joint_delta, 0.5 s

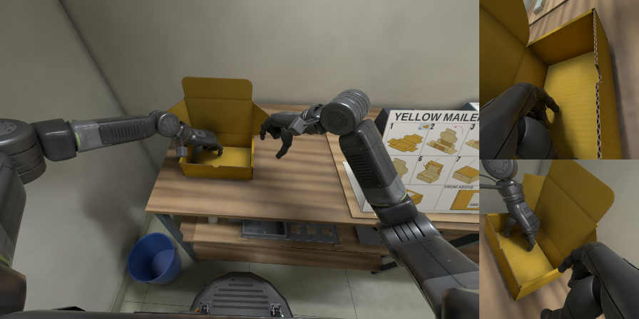R joints 39 24 -27 114 50 -86 16, 461 -76 984, -3 23 -97, 82 56 11, 40, tips 15 9 125, 15 84 125, 6 44 74, -10 40 66, -21 39 60. L joints 81 38 -106 81 106 -33 -32, 529 126 836, 1 -1 -100, -46 89 -1, 51, tips 15 1 123, 14 -86 125, 6 -43 74, -10 -40 66, -21 -39 60. Torso joints 318. Base. Head 2 50. Camera 76 1 1403, 62 2 -78, 3 -100 0

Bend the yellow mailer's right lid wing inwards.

R501500500497501500499556t501478499i508521499m500557551r500500500l501500499 L482497497490501507487470t500481500i502517500m500500500r500500500l500500500 B500500500
